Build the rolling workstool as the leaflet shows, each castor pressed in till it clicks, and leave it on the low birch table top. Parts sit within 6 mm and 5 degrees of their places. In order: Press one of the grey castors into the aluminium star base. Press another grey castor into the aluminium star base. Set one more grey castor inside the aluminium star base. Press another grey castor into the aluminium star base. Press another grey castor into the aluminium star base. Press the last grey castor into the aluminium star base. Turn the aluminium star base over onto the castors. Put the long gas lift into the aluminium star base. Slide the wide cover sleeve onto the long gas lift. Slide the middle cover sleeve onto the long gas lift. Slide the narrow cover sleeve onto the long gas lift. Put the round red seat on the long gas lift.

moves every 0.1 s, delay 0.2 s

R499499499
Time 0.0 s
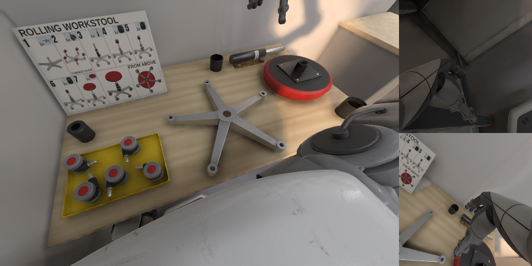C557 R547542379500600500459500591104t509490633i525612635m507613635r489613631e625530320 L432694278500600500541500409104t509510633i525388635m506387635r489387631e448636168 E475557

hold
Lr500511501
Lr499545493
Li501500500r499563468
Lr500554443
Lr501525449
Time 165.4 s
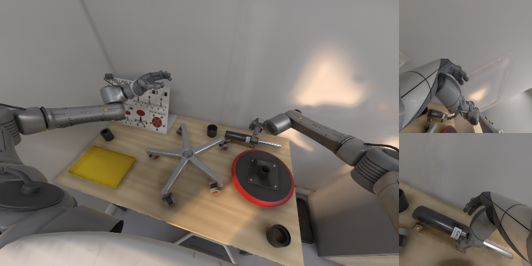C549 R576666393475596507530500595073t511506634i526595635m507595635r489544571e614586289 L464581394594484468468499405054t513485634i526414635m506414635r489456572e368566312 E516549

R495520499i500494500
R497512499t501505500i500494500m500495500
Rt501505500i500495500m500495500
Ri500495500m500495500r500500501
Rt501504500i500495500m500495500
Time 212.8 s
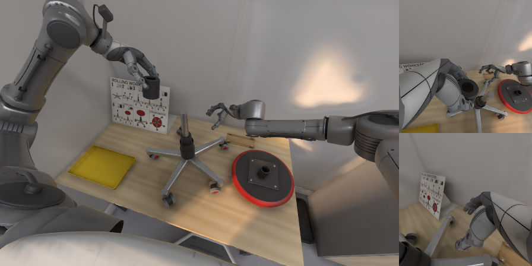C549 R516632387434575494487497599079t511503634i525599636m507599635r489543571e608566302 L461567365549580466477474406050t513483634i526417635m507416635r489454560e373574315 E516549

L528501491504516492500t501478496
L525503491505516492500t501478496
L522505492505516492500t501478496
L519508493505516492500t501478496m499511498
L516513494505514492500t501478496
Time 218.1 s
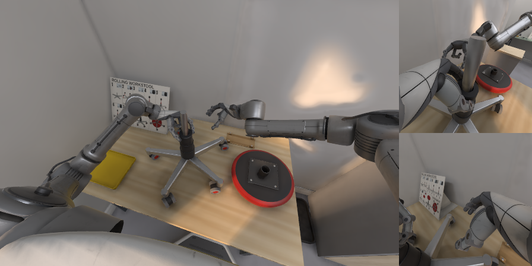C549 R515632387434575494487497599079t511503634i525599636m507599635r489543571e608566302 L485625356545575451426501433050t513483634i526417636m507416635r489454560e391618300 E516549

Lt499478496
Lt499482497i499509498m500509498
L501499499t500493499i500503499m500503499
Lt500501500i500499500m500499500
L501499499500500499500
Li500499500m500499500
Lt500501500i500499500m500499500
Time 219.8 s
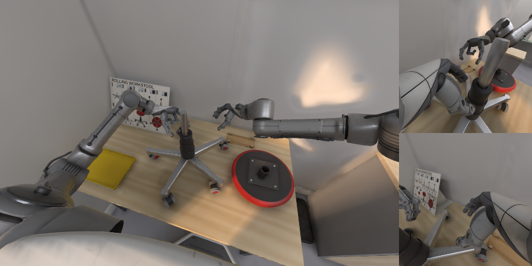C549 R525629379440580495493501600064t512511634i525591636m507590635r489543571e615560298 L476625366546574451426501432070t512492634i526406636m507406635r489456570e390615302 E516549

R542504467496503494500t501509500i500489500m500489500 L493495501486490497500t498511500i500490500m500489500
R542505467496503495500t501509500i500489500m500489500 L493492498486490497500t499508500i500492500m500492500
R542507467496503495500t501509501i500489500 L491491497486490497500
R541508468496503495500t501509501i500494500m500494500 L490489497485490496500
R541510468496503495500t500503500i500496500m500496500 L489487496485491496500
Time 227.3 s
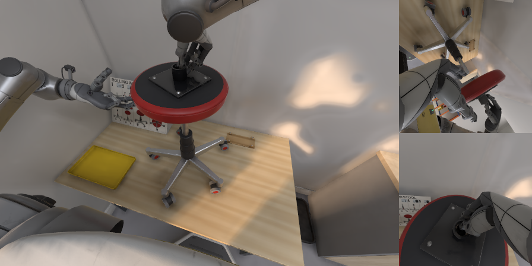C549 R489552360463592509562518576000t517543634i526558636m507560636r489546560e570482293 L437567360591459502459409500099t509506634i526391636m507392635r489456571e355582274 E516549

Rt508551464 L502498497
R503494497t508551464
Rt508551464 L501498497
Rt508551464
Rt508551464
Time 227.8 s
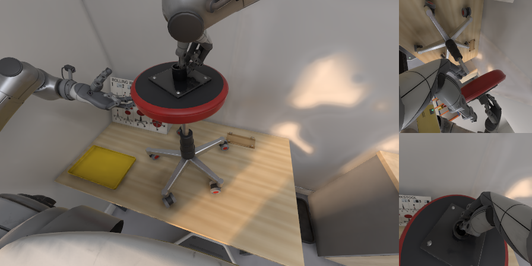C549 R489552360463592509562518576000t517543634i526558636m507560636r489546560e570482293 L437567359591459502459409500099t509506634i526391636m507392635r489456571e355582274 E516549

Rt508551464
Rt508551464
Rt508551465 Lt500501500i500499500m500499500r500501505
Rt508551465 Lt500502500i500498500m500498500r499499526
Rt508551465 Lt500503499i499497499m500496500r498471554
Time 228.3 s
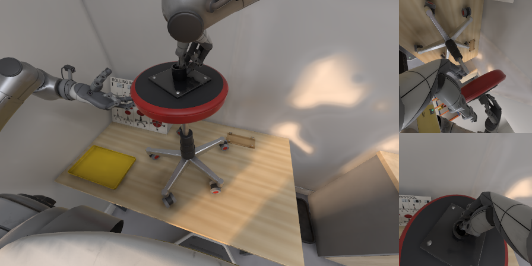C549 R489552360463592509562518576000t517543634i526558636m507560636r489546560e570482293 L437567359591459502459409500099t509506634i526391636m507392635r489456571e355582274 E516549

Rt508551464 Lt500503499r498441553
Rt508551464 Lr500441532
Rt508551465 Lr501459507
Rt508551465 Lr501480499
Rt508551465
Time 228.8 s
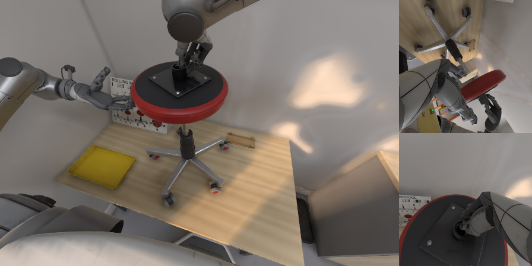C549 R489552360463592509562518576000t517543634i526558636m507560636r489546560e570482293 L437567359591459502459409500104t509510633i524392636m507388635r488401633e355582274 E516549

Rt508551465 L510498497
Rt508551465 L526498497501500501500
Rt508551465 L535497497
Rt508551465 L534497496
Rt508551465 L529499496t501494501i500499499m499503500r500503499
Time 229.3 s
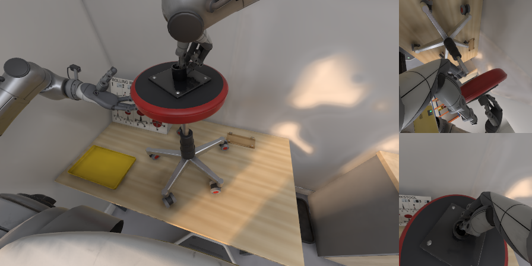C549 R489552360463592509562518576000t517543634i526558636m507560636r489546560e570482293 L445567359592460501460408499104t509510633i524392636m507388635r488387632e355582275 E516549

Rt508551465 L527499496t501492501i500501499m499505500r500505499
Rt508551465 L521498497m500505500
Rt508551465 L511498497t501495500m500505500r500505500
Rt508551465 Lt501496500i501496498m500505500r500506500
Rt508551465 Lt501496500i501495498m500505500r500506500
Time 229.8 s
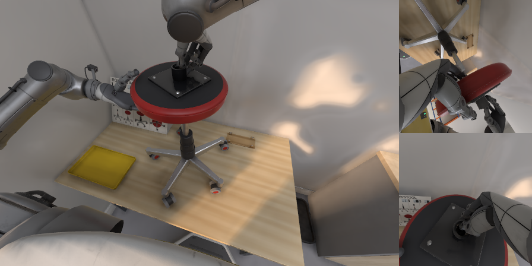C549 R489552360463592509562518576000t517543634i526558636m507560636r489546560e570482293 L458567358592460501460408499091t510502634i524397637m506393635r488392631e357580281 E516549

Rt508551465 Lt501495500i501491497m500505500r500506500
Rt508551465 L500499498501500500500t501495500m500505500r500506500
Rt508551465 Lt501495500m500505500r500506500
Rt508551465 L501498498t501495500m500505500r500506500
Rt508551465 Lt501495500m500505500r500506500
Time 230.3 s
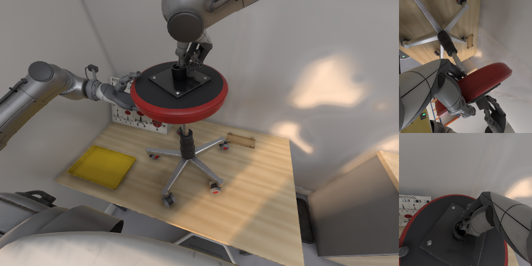C549 R489552360463592509562518576000t517543634i526558636m507560636r489546560e570482293 L458567358592460501460408498082t511495634i525394637m506401635r488402631e357580281 E516549

Rt508551465 Lt501496500m500505500r500506500
Rt508551465 Lt501496500m500505500r500505500
Rt508551465i493472484 Lt500501500m500501500r500505500
Rt508551465 Lt501479498i499507501m500506499r500493500
R502495497t508551465 Lt504457491i499521503m500512498
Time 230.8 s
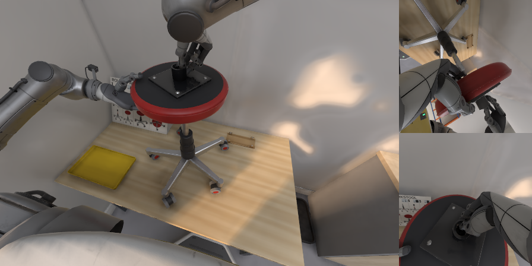C549 R489552360463592509562518576000t517543634i526558636m507560636r489546560e570482293 L458567358592460501460408498074t512490634i525393636m506407635r488409631e357580281 E516549

Rt508551465 Lt506443480i498531501m500518496r500494500
Rt508551465 Lt503457484i499525500m500525495
Rt508551464 Lt504456482i499529497m499530493r500509500
R501499497500500501500t503529486i496485493m499485492 Lt503457482
Rt500501500i500500501m500499500 Lt503457481m499531493r500508500
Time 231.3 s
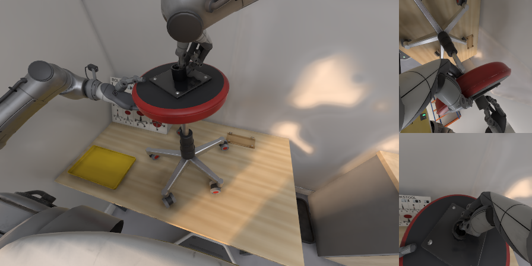C549 R489552359463593509562517576000t517543634i526558636m507560636r489546560e570482293 L458567358592461501461408498055t515475633i524403638m507404635r488403631e356580281 E516549

Rt500499500i500501500m500501500 Lt503457482r501508500
Lt503458482i499530498
Rt500499499i500499498m500501499 Lt502458482r501508500
Ri500500499 Lt502458482
Rt499495499i500504499m500504499r500500501 Lt502459482
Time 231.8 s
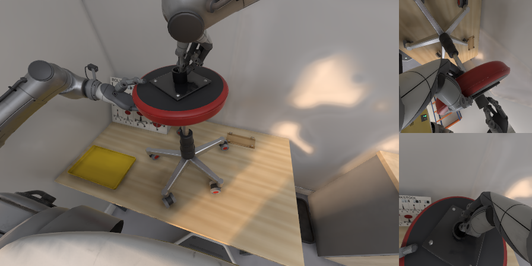C549 R489552359463592509562518576005t517541634i526561636m507562636r489546560e570482293 L458568358593463501463407498055t515473632i524401637m506402635r489404631e356579281 E516549

Rt499493500i500507499m500508499r500498505 Lt501459482r500508500
R501499498i499507499r500497507 Lt501459482
Ri499503500m500502500r500497507 Lt501459482m500533493
Rm500498501r500499506 Lt501459482r501508500
Ri500499501r500500504 Lt500459482
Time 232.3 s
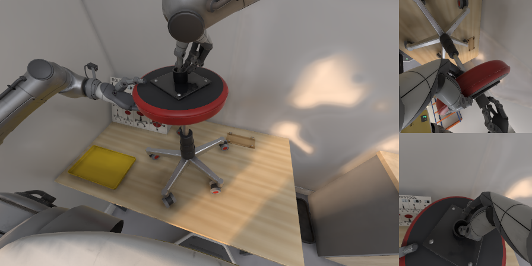C549 R489552359462592509562518576019t516534634i526568635m507570635r489544566e570482293 L458568358593464501464407498055t515473632i524401637m506402635r488404631e356578281 E516549

Lt500459482
Rr500500501 Lt500459482
Rr500500501 Lt500459482
R505489497 Lt499459482
R514472496500500501500 Lt499459483
R520464496500501506500t499496501i500504500m500504500 Lt499459483
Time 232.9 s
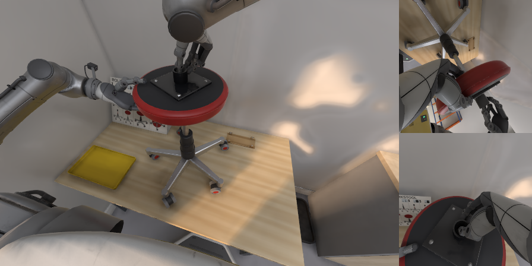C549 R489552359462592509562518576018t516534634i525567636m507568636r489543571e570482293 L458568358593464501464407498055t515473632i525401637m507402635r489403631e356577281 E516549

R523469496499502511500t499493501i500507500m500507500 Lt499459483
R524478496498502515500t498490500i500510500m500510500 Lt499459483
R524486498497502517500t498489500i500511500m500511500e539509492 Lt498459483
R524491498497502518500t498489500i500511500m500511500 Lt498459483
R524495498496502517500t498489500i500511500m500511500 Lt498459483
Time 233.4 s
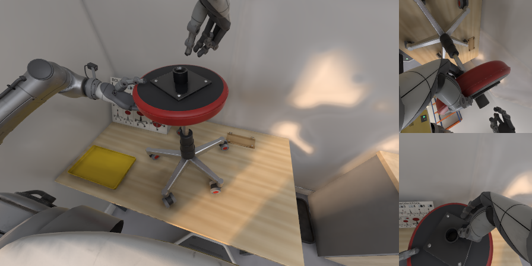C549 R498538359449586509560528575031t515527635i525574636m507574636r489543571e585481287 L458567358593464501464407498055t515473632i525401637m507402635r489403631e356577282 E516549

R525497497495503517500t498489500i500511500m500511500 Lt498460483
R525499497495503517500t498489499i500511499m500511499 Lt498460483r501508500
R526501498495502517500t498489499i500511499m500511499 Lt497460483
R526503498494501517500t498489500i500511500m500511500 Lt497460483
R526505498493502517500t498489500i500511500m500511500 Lt497460483
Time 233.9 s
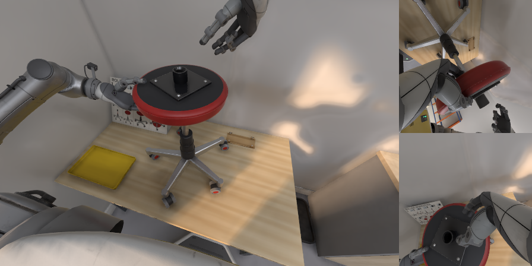C549 R510535358425565506551552569066t512510634i525592636m507592636r489543571e607489282 L458568358593464501464407498055t515473632i525401637m507402635r489403631e356577281 E516549

R525508498493502517500t498489500i500509501m500511500e527524492 Lt497460483
R524509498493501516500t499492499i500507500m500508500 Lt497460483
R524510498492501516500i500504500 Lt496460483
R523512498491501516500 Lt496460483
R522514499491500515500 Lt496460483
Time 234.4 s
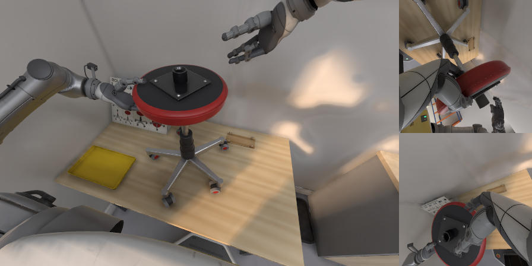C549 R522538358408539503533574559100t509493634i526609636m507609635r489543571e623502276 L458568358593464501464407498055t515473632i525401637m507402635r490403631e355578281 E516549

R520515499491500515500 Lt496460483
R518516498490500515500 Lt496460483
R516517498490499514500 Lt495460483
R514517497489499514500 Lt495460483
R512518498489499514500 Lt495460483
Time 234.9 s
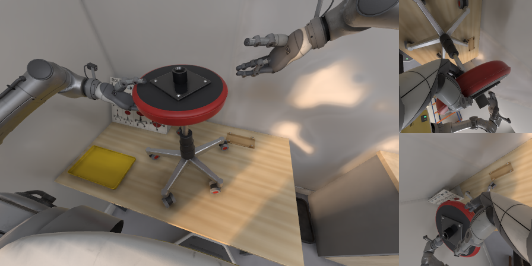C549 R533545358401510500509589545103t509491633i526610636m507610635r489543571e634519273 L458568358593464501464407498055t515473632i525401637m507402635r490403631e355578281 E516549

R510519498489498514500 Lt495460483i499531498
R507519498488497513500 Lt495460483
R504519498488497513500e499538508 Lt494460483
R500518497488497513500e498544509 Lt494460483
R497519497488497513500e495547508 Lt494460483
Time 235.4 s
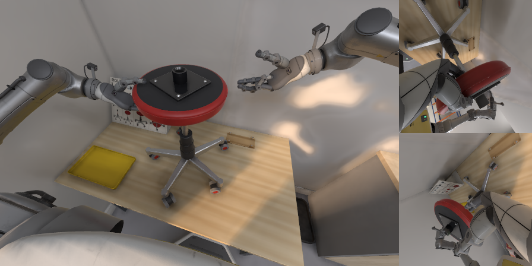C549 R538554358401483497483596524103t509491633i526610636m507610635r489543571e637537274 L457568358593464501464407498055t515473632i526401637m508402635r490403631e355578281 E516549

R492520497489497511500e490547511 Lt494460483
R486522497490497509500e487547511 Lt494460483
R487517497493498506500e488539508 Lt494460483r501508500
R493507498497499503500e492524504 Lt494460483m499533493
R499502497 Lt494460483
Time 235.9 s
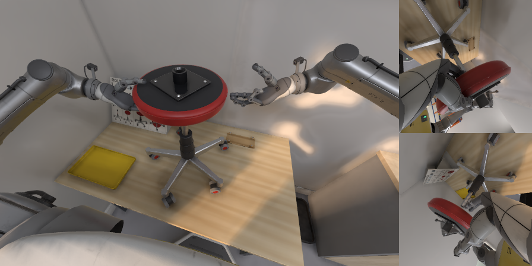C549 R535565358408462498462592502103t509491633i526610636m507610635r489543571e634561278 L457568358593464501465407498055t515473632i526401637m508402635r490403631e355578281 E516549

Lt494460483
Lt494460483
Lt494460483
Lt494460483
R491501499501500501500 Lt494460483
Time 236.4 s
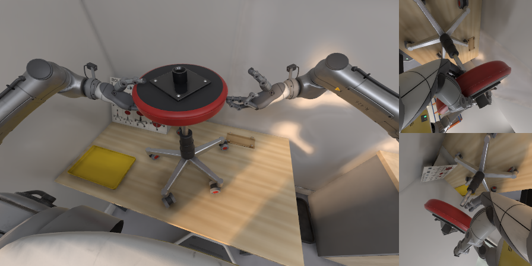C549 R533567358409459498459591499103t509491633i526610636m507610635r489543571e633567279 L458567358593464501464407498055t515473632i526401637m508402635r490403631e355578281 E516549

R475507499502500502500 Lt494460483
R466508499 Lt494460483
R468504498 Lt494460483
R472500497t501505501i500497500m500497500 Lt494460483
R474499496500501501500t501507501i500496500m500496500 Lt494460483
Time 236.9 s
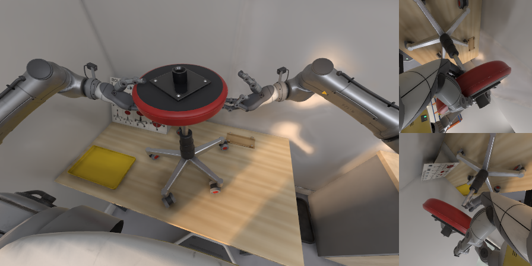C549 R524570358409458498458591501103t509491633i526610636m507610635r489543571e629570283 L458567358593464501464407498055t515473632i526401637m508402635r490403631e355578281 E516549

R480498496i500496500m500495500 Lt494460483
R491498497t501503500i500496500m500495500 Lt494460483
Rt500502500i500496500m500495500 Lt494460483
Rt500498500i500496500m500495500 L503496497500500496500t494460483
Ri500497500m500495500 L503496497t494460483
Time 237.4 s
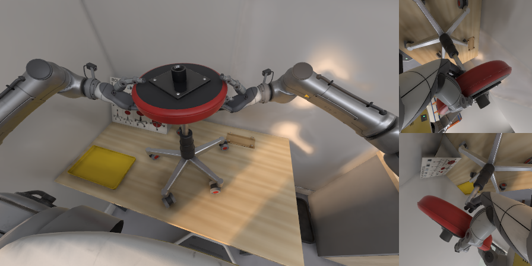C549 R513570358410457498457590501091t510498634i526605636m507605635r489543569e625571287 L457567358593463501463407498055t515473632i526401637m508402635r490403631e356578281 E516549

Ri500496500m500495500 Lt494460483
Rt500499500m500495500 Lt494460483
Ri500497500m500495500 Lt494460483
Rt500499500i500496500m500495500 Lt494460483
Rm500495500 Lt494460483
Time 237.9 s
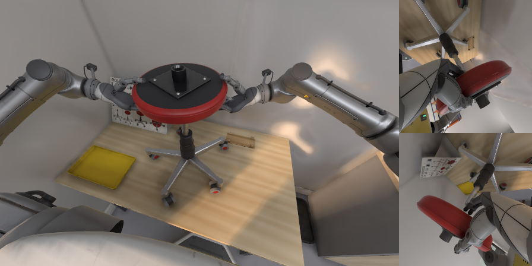C549 R513570358410457498457590501086t510496634i525599636m507597635r489543570e625571287 L457567358593463502463407498055t515473632i526401637m508402635r490403631e355578281 E516549

Ri500496500m500495500 Lt494460483
Ri500496500m500495500 Lt495460483
Ri500496500m500495500 Lt495460483
Ri500496500m500495500 Lt495460483
Ri500496500m500495500 Lt495460483
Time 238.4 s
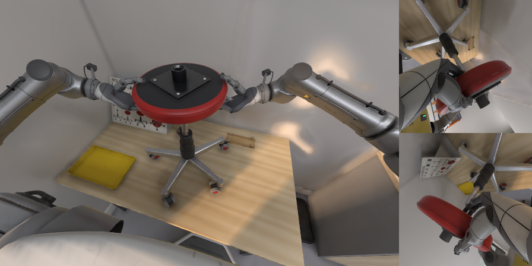C549 R513570358410457498457590501081t509494634i525593636m507589635r489543570e625571287 L457567358593463502463407498055t515473632i526401637m508402635r490403631e355578281 E516549

Ri500496500m500499500 Lt495460483
Ri500495500 Lt495460483
Ri500495500 Lt495460483
Ri500495500 Lt495460483
R500493499505500500500t500512502i500495499m500494499r500500501 L503492498505500497500t495460483
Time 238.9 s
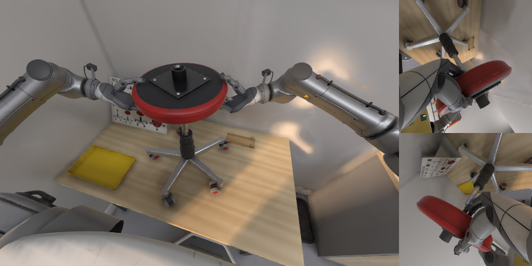C549 R513570358410457498457590501077t509494634i525587636m507586636r489543570e624571287 L457567358593463502463407498055t515473632i526401637m508402635r490403631e355578281 E516549

R500485500513500500500t501537501i499485497m499483495r500501498 L503484498512500497500t495460483m499532492
R500479500518500500500t504559494i498474494m499474491r500500497 L502479497518501497500t495460483
R500478499519500501500t504561490i497470492m499472489r500500497 L503475496520501497500t495460483
R499478499519500501500t503556489i497466491m499467488r500500497 L504475495520501497500t495460484
R499479499519500502500t502551489i497466490m499466487r500501497 L504477495520501497500t495460483
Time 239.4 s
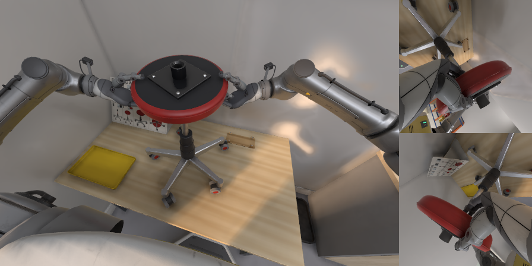C549 R513566358409459491458589515065t511503635i526585635m507585635r489544568e624570287 L457563358593464496463408484055t515473632i526401637m509402635r490403631e356579281 E516549

R499479498520500503500t501548490e496503503 L504479495520501496500t495460483
R498480498520499503500t501547490r500501497 L504481494520502496500t495460483m498532493
R498481498520499503500t501546490r500501497 L504482494520503496500t495460483
R499482498520499503500t501547490 L504483494519503496500t495459483
R499482497520499503500t501547490r500501498 L504485493519503496500t495459483
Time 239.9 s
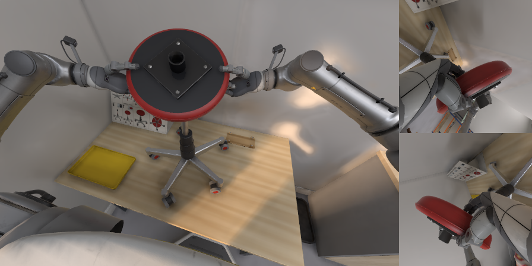C549 R513557359409465477458579546058t512512634i527585636m509586636r489545564e624569287 L457553357594470484466419452055t515473632i527402637m509403635r491403631e357581282 E516549

R499483497519499503500t501547490r500501498 L504486493519503496500t495459483
R499484497520498503500t501547490 L504487493519504496500t495459483
R499486497520498503500t501547490 L504488493520504497500t495459483
R499487497520498503500t501547490 L504490494520504497500t495459483
R499487497520498503500t500547490 L504491494519505498500t495459483
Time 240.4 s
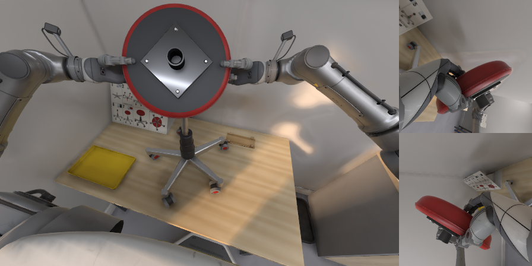C549 R513550358409475466458557571058t512512634i527585636m509586636r489547560e623572288 L457546355594478474466441426055t515474632i526402637m508403635r491403631e359587283 E516549

R499488497519498502500t500547490 L504492494519505498500t495459483
R499489497519497502500t500547490 L504493494519505498500t495459483
R499490497520497502500t500547490 L504494494519505498500t495459483
R499491498520497502500t500547490e486511507 L504496495520505499500t495459483
R499492497520497502500t500547490e486511507 L504497495520505499500t495459483
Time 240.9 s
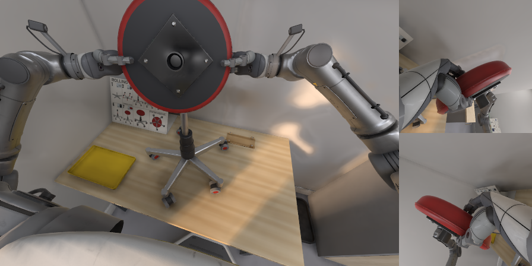C549 R513546358409488459458528586058t512512634i527585636m510586636r489547560e620577289 L457543354594489468467471410055t515474632i526402637m508403635r490404631e364595285 E516549

R499493497520497501500t500547490e484513507 L504497496519505500500t495459483
R499493497519497501500t500547490 L504498496519505500500t495459483
R499494497519497501500t500547490 L504499496519506501500t495458483
R499495497520497500500t500547490 L504500496520506501500t495458483
R500496497520497500500t500547490 L504501496520505501500t495458483
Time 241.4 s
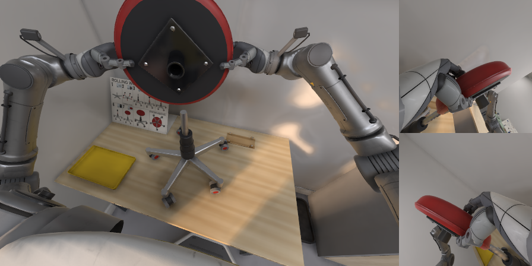C549 R513544358409503458458494590058t512511634i527585636m509585636r489547560e616583290 L457543353594502467467505406055t515474632i526403637m508404635r490404631e371604287 E516549

R500498496519497500500t500548490 L504502496519505502500t495458483r501507499
R500498496519497500500t500548490 L504503496519505502500t495458483
R500498497520496499500t500548491 L504504497519505502500t496458483r501507500
R499500497519496499500t500548490 L503505497519505503500t496457483r501508500
R499501496519497499500t500548490 L503505497520504503500t496457483
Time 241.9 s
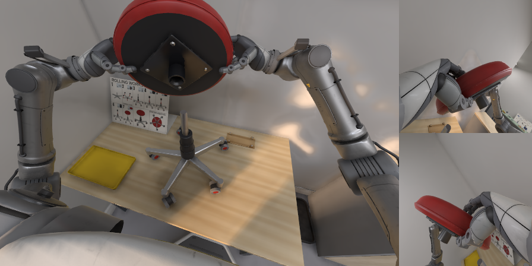C549 R513545358409517462459462583058t512510634i527584635m510585636r489547560e609591291 L457544353594514470467539414055t515475632i526403637m508404635r491405630e379613290 E516549

R500502495520497498500t500548490 L503506497520504503500t496457483
R500503495520497498500t500548491 L504507497520505504500t496457483
R500504496520497498500t500548491 L504508497520504504500t496457483r500507500
R500505496520497498500t500548490i495468491 L503509498519504504500t496457483m499529493
R499506495519497497500t500548490e490501505 L503509498519504504500t496457483
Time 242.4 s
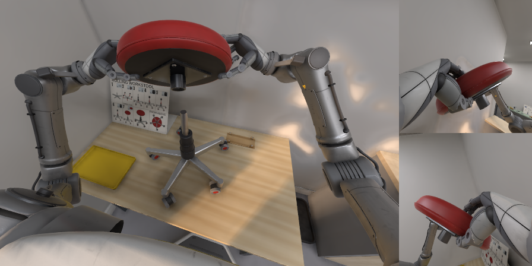C549 R513547358409529471459435563058t512510634i527584635m510585636r489547560e602598291 L457548353594525477466567434055t514476632i526404637m508405635r491406630e390620293 E516549

R500507495519498497500t499548490e492500505 L503510497520503505500t496456483i498527499
R500508495520498497500t499548491e491501504 L503511497520503505500t496456483r500507499
R500509495520498497500t499548491 L503512497520503505500t496456483
R500510495520498496500t499548490 L503513498520502505500t496456483
R500511496520498496500t499548490 L503514498520502505500t496456483r500506500
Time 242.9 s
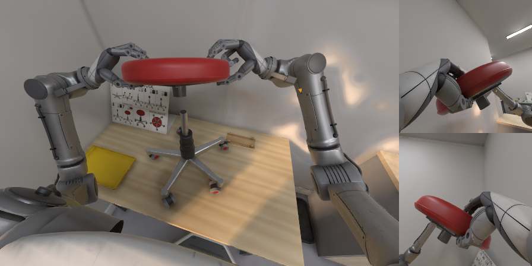C549 R513552358409537483460416536058t512510634i526584635m509584636r489547560e596603291 L457555354594532487466586461055t514476632i526404638m508405635r491406631e399626295 E516549

R500512495520499496500t499548490 L503515498520502506500t496456483r500505500
R500518495517499496500t499548491i497468491 L503520498517502506500t496456483
R500526496513499496500t499548490 L503527498513501505500t496456483r500506500
R500524497508499495500t499548490 L503525498508501505500t496456483
R500512497t499549490 L503513498t496456483r500507500
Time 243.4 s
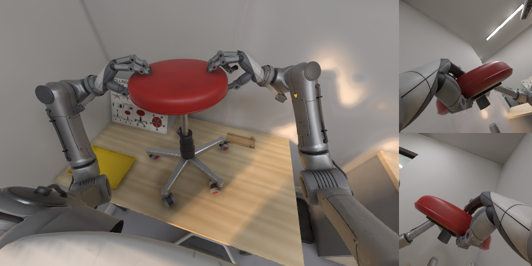C549 R513561357408540497460408505058t512510634i527584635m510584636r489547560e590609289 L457564355594535499465594493055t514476632i526404638m508406635r491406630e408631295 E516549

Rt499548490 Lt496455483r500506500
R500499497501500495500t499549490 L503499497t496455483
Rt499549490i495469491 Lt496455483
Rt499549490 Lt497455483
Rt499549490 Lt497455483
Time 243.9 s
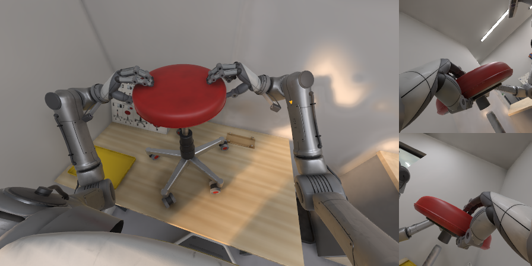C549 R513568357408540499460408498058t512510634i528583635m510584636r489547560e588612287 L457571355594535501465594500055t514477632i526405638m509406635r491406630e411633292 E516549

R500501497t499549490 L503501497t497455483
R501506496500500496500t499549490 L504506496500500506500t497455483
R502510496t499549490 L505509496499500506500t497455483
R501510497t499549490 L504510497t497455483i498526498
R500510498500500495500t499549490 L503511498t497455483
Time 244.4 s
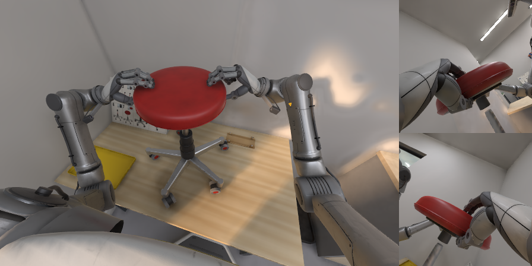C549 R513570357408539499461408499058t512510634i527583635m510584636r489547560e588613286 L458573355593536501464593500055t514477632i526405638m509406635r491407630e411634292 E516549

R500511498t499549490 L503512498t497455483
R500512497t499549490 L503513497t497455483
R500513497t498549490 L503513497t497455483
R500513497t498549490 L503513497t497455483
R499512498t498549490 L503513497t497455483
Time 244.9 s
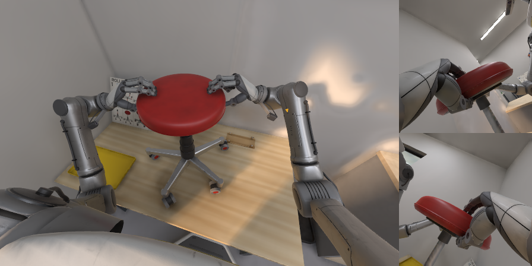C549 R513577357408539499461408499058t512510634i527584635m510584636r489547560e587617284 L458580355593536501464593499055t514477632i526405638m509406635r491407630e412636288 E516549

R499509498t498549490m496467486 L502510497t497455483
R499504497t498549490 L502505498t497455483
Rt498548490 L503503498t497456483
Rt498548490 Lt497456483
Rt498548490 Lt497456483
